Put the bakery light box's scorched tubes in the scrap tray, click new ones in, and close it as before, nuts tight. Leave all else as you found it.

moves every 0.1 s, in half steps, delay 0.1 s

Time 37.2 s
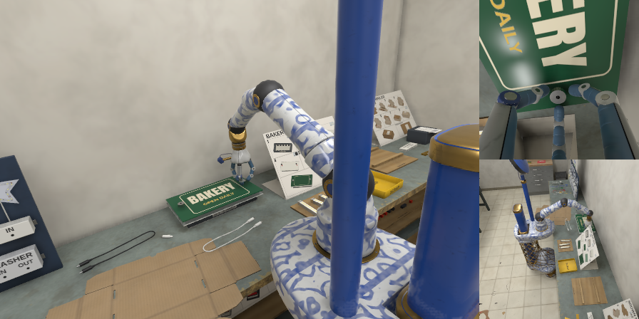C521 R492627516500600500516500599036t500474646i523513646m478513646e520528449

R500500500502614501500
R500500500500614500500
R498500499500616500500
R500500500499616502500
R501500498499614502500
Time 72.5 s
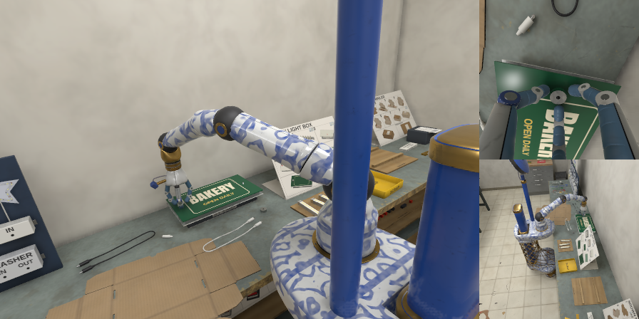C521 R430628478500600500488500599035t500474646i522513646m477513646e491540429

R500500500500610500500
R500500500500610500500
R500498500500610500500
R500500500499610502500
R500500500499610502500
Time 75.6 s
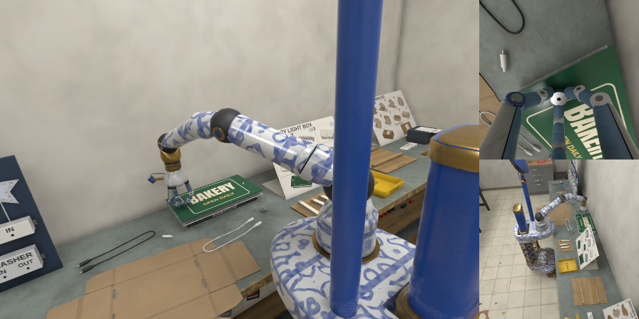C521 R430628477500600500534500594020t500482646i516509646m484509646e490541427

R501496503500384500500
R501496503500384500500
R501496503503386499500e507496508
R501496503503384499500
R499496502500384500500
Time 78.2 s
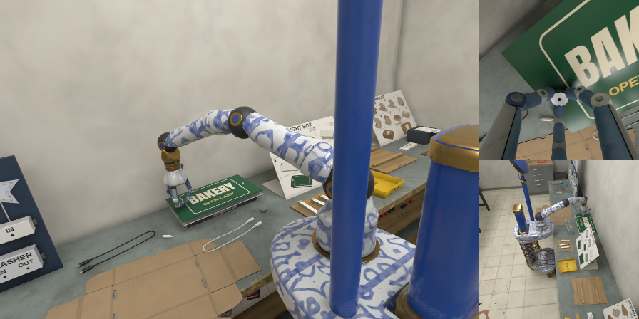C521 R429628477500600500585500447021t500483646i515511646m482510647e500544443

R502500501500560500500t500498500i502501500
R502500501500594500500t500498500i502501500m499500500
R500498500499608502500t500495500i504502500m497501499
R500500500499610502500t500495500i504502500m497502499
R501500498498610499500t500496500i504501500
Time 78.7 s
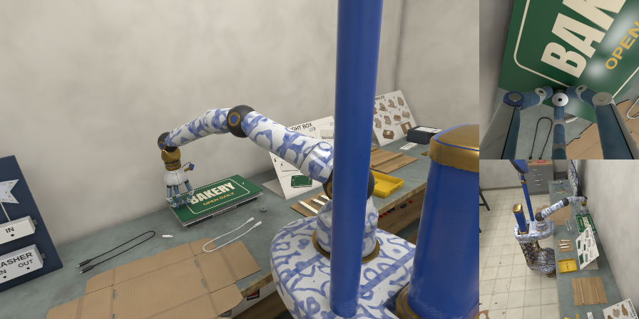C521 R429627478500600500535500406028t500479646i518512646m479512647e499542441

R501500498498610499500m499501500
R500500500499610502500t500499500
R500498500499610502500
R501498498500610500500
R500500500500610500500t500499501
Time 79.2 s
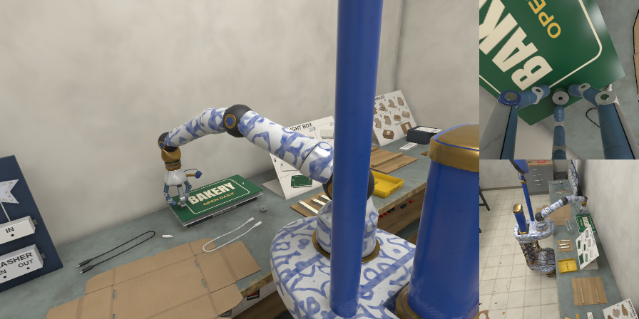C521 R430628478500600500444500417035t500475646i522513646m477513647e497541438

R500500500499610502500
R500500500499610502500
R501500498499610502500
R500500500499610502500
R500498500498612499500
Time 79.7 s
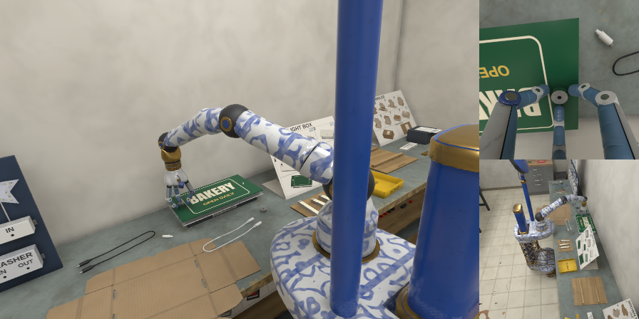C521 R430628478499600500402499518036t500474647i522513646m477513647e494540434

R500498500498610499500
R501500498499610502500
R501500498499610502500
R500500500500610500500
R500500500500610500500
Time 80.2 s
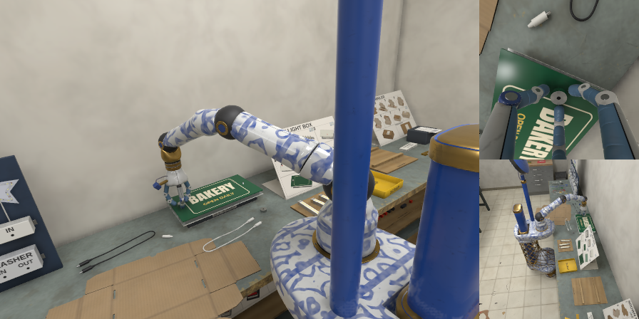C521 R430627477499600500467500594036t500474647i522513646m477513647e492540430

R500500500500610500500
R500498500499610502500
R500500500499610502500
R500500500500610500500
R500500500500610500500
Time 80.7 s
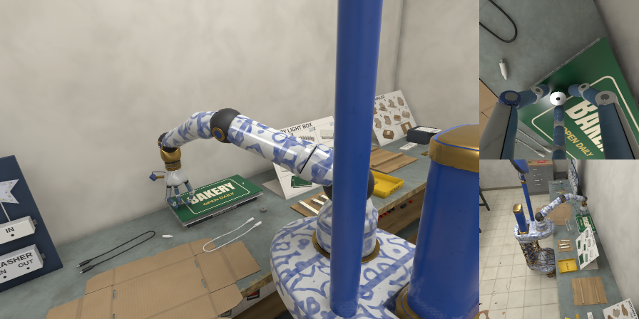C521 R430628478500600500566500575036t500474647i522513646m477513647e489541426

R500500500500610500500
R503500499500610500500e487508482
R501500498500610500500
R500498500500610500500
R500498500500602500500
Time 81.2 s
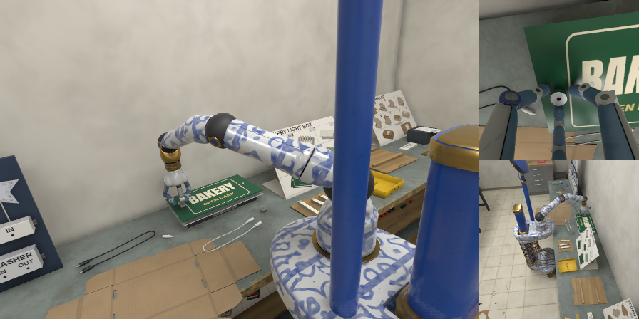C521 R430628478500600500598500480036t500474647i522513646m477513647e486543422

R500500500500564500500
R500500500500522500500
R500500500
hold
Rt500504500i498499500m502499500
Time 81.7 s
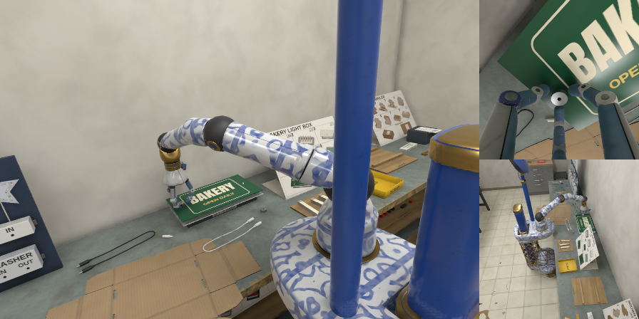C521 R430628478501600500576500436036t500474647i522513646m477513647e485545421

Rt500506500i496498500m504497500
R500502500t500506500i496498500
R500502500500498500500t500506500i496498500m504497500
Rt500506500i496498500m504498500
R502498501500496500500t500504500i496498500m504498500
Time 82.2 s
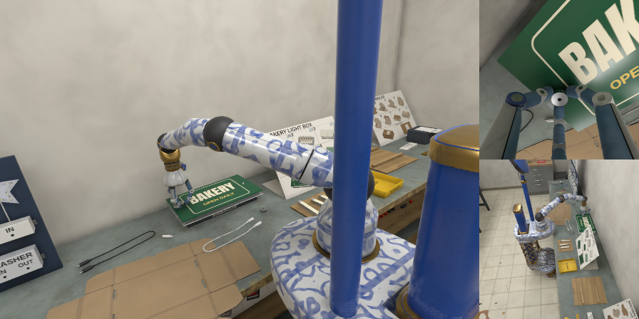C521 R429628478501600500577500436025t500481647i518511646m481511647e485545421

R502498501500490500500t500504498i497498498m503498498
R502500501500474500500t500509495i490494495m511494494
R500500500500456500500t500515492i484490491m518491490
R501498498500426500500t500516492i483489490m520490489
R503498499500398500500
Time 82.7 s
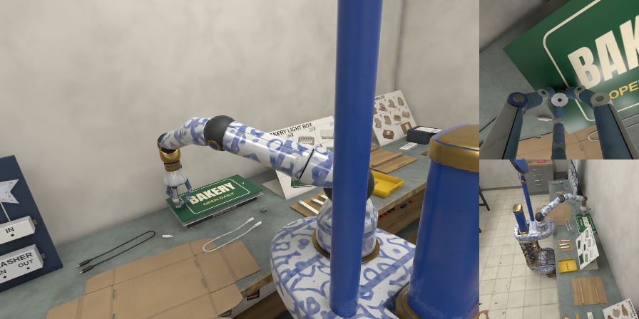C521 R429628478501600500588500453021t500483647i516510646m483509646e485544422

R502498501500386500500
R502496501500384500500
R502496501502384501500
R502498501502384501500
R504496502501384498500
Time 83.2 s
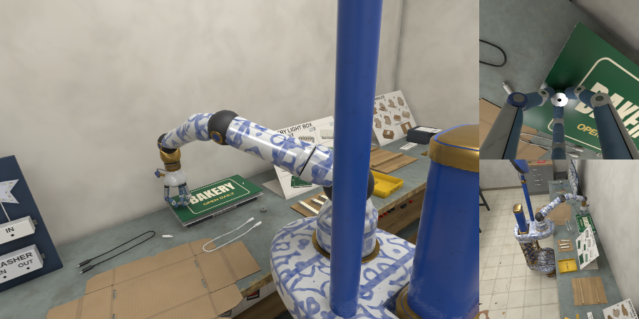C521 R429628477500600500579500562020t500483647i515510646m483509646e488542425

R503496504501384498500
R503496504500384500500
R501496503500384500500
R500498504501384498500
R500496504502384501500i485489491m519492490
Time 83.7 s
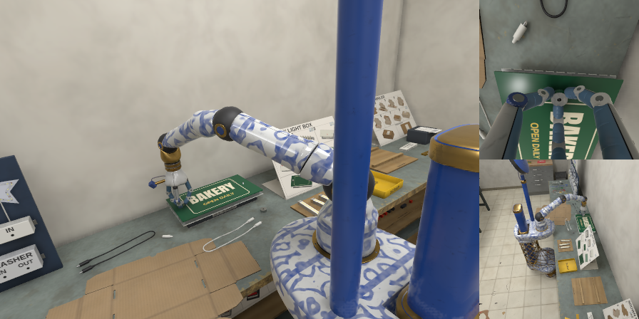C521 R429628477500600500480500598020t500483647i515509646m483508646e491540429

R500496504502384501500
R500496504500384500500
R500496504501386498500
R500496504503384499500
R498496504500384500500i482490490m517491491
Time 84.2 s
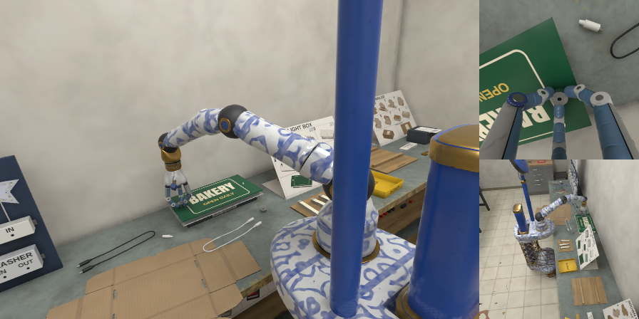C521 R430628477500600500404500527020t500482647i517508646m484509646e494540433

R498496504500384500500
R499496502502384501500
R499496502502384501500
R499496502501384498500
R499496502501384498500m516489490
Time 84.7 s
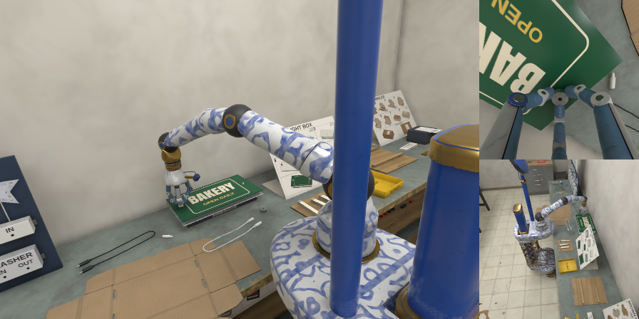C521 R430628477500600499434500425020t500483647i517509646m484510646e497541437

R499498502500384500500
R501498503500384500500
R501496503502384501500
R500496500502384501500
R502496501501384498500m518489489
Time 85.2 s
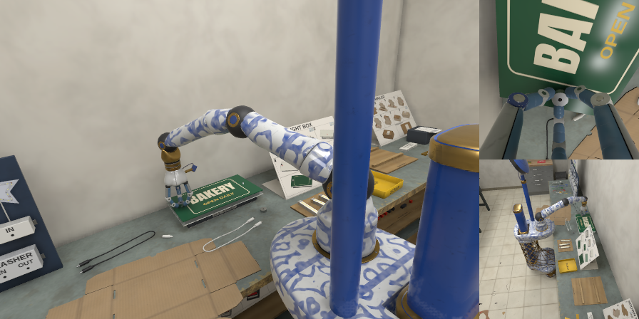C521 R429628477500600500537500407020t500484646i516510646m483509646e499543441

R502496501501392498500
R502496501500434500500
R502498501500478500500m520490489
hold
hold
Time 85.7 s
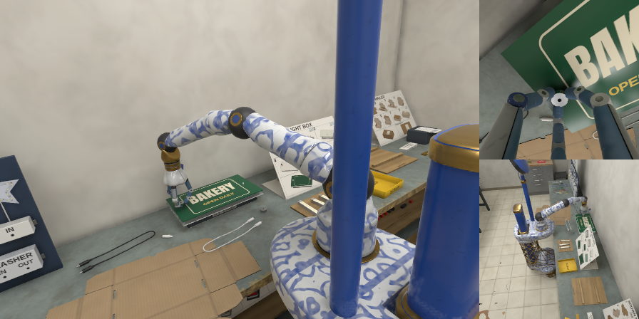C521 R429628477501600500585499447020t500484646i515510646m482508646e500544443

Rt500508496i492494495m511495495
R502496501502504501500t500499500i499500500m500499500
R502496501500512500500i501500500m499500500
R502498501500526500500t500499500i501500500m499500500
R500500500500560500500t500499500i502501500m500501500
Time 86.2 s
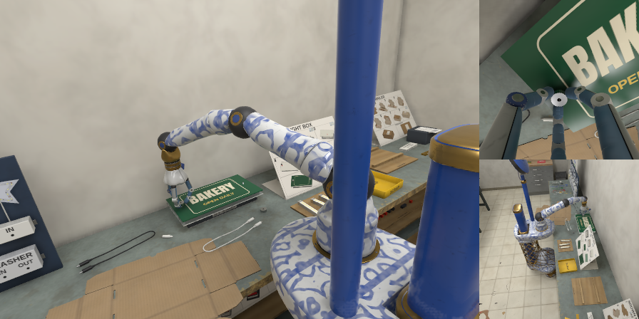C521 R430627478501600500581500442024t500481647i516511646m479510647e500544443

R501500498499594502500t500498500i503502500m499500499
R501500498499608502500t500493500i506503500m496503499
R500500500500610500500i505502500
R500500500500610500500i503501500m498502500
R500500500499610502500m501501500
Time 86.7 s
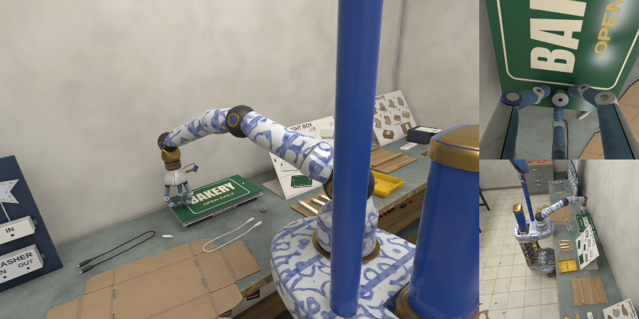C521 R430627478500600500514500401034t500476647i521513646m476512647e499542441

R501498498499610502500
R501498498499610502500i501500500m501500500
R500498500499610502500
R500500500498610499500
R500500500498610499500
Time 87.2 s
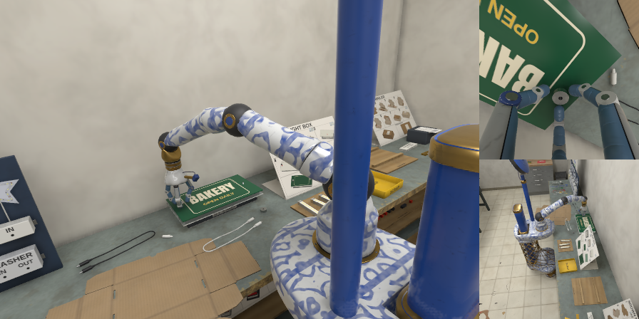C521 R430627478500600500415500447036t500474647i523513646m477513647e497540437

R500500500499610502500
R500498500499610502500e488494480
R500500500500610500500
R499500497500610500500
R501500498499610502500
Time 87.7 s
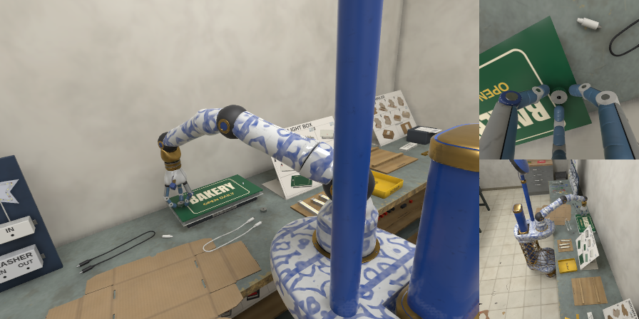C521 R429628478500600500412500548036t500474647i523513646m477513647e493540433

R502498501499610502500
R500500500500608500500
R500500500500610500500
R500500500499610502500
R500500500499610502500
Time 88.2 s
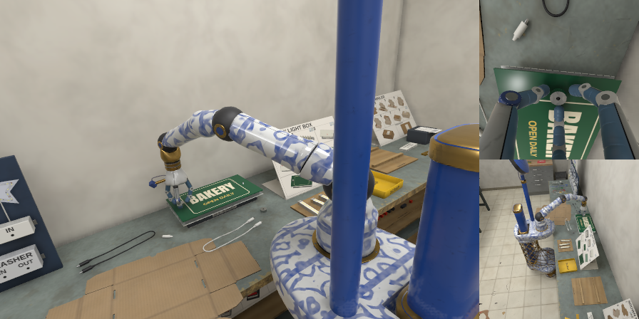C521 R430627478500600500498500600036t500474647i523513646m477513647e490540429

R500500500500610500500
R500498500500610500500
R501498498499610502500
R501500498500610500500
R500500500500610500500
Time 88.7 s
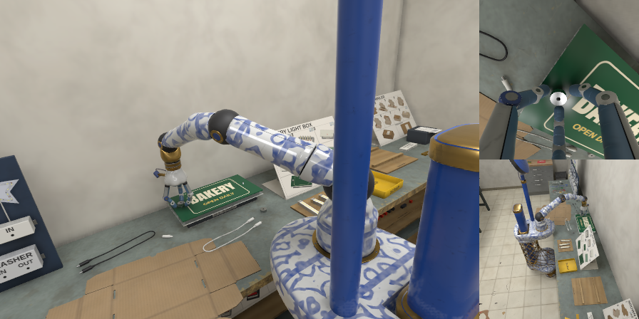C521 R430627478500600500586500551036t500474647i523513646m477513647e488541425

R500500500500610500500
R500500500500608500500
R500500500500610500500
R502500501500602500500
R502500501500562500500
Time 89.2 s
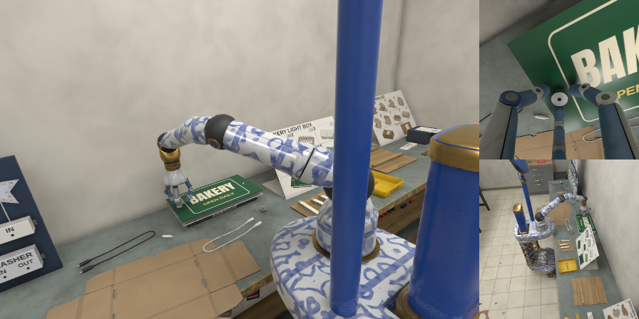C521 R429627478501600500587500451036t500474647i523513646m477513647e485544422

R500500500500522500500
hold
hold
Rt500504500i498499500m502499500
Rt500506500i496498500m504498500
R502500501500498500500t500506500i496498500m504498500
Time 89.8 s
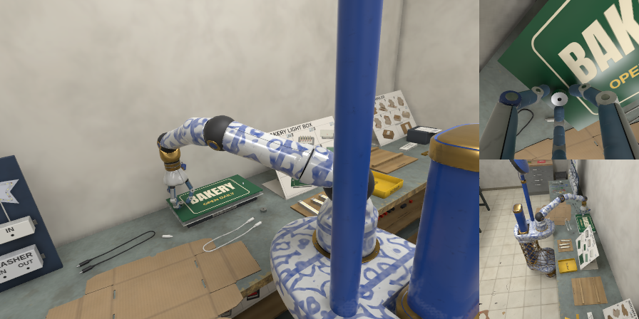C521 R429628478501600500577500436035t500475647i523513646m477513647e485544422

Rt500506500i496497500m504498500
R500498500500494500500t500506500i496497500m504497500
R500498500500488500500t500501499i496497500m504497500
R501500498500476500500i496498500m500500499
R501500498500458500500t500507497i496498498m505497497
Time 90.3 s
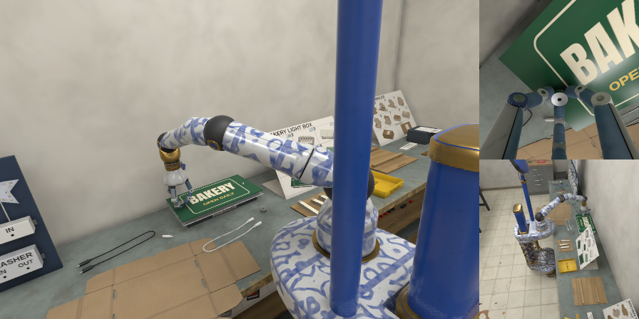C521 R429627478501600500580499440023t500482648i517510647m482510647e485544422

R502500501500426500500t500513495i490494494m512494494
R500500500500398500500t500514494i488491492m514493493
R502498501500388500500t500515494i487490492m516492492
R502498501500386500500t500516493i485489491m517491491
R502498501502384501500t500517492i483488490m519490490
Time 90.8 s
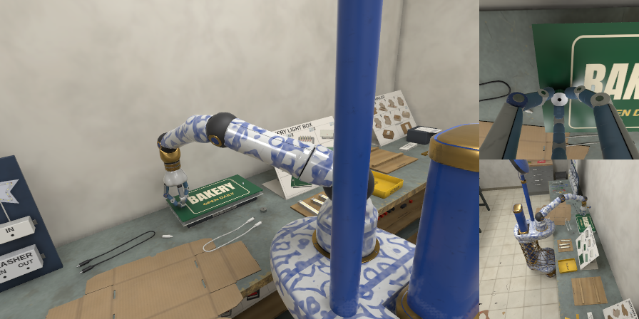C521 R429628477500600500599500511021t500483647i515510646m483510646e487543424

R502498501503384499500
R502498501501386498500e507498508
R503498504500386500500
R503498504500384500500
R503498504503384499500
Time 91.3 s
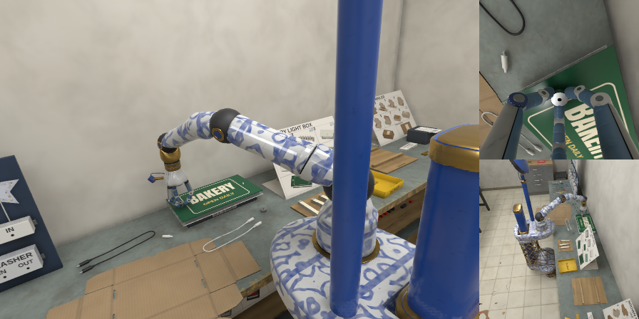C521 R429628477500600500536500593020t500483647i516509646m484510646e489541427

R500498504503386499500
R500498504501384498500
R500498504500384500500
R500498504500386500500
R500498504500386500500
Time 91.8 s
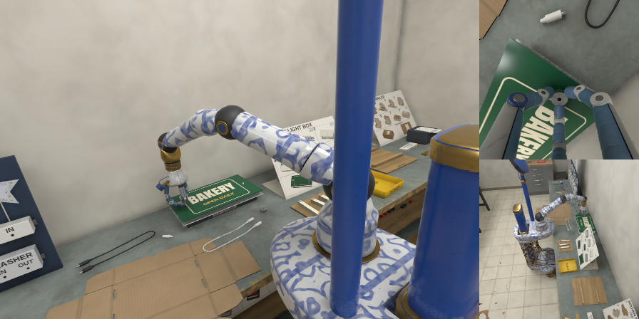C521 R430628477500600500441500581020t500483647i516509646m484510646e492540431

R500498504503384499500m516489491
R498498504503384499500
R498498504500394500500
R498498504500434500500
R498498504500476500500
